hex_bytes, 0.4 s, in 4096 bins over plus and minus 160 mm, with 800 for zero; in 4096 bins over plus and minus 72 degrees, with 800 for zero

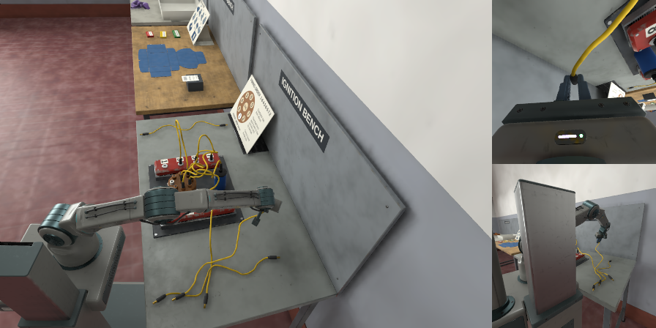R 183 1010 776, 22 83 52, -92 0 38, 13. Base. Camera 1210, 6 71 71, 100 -9 0

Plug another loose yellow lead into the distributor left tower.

5E3AE541475C8F66C0FFF800800800
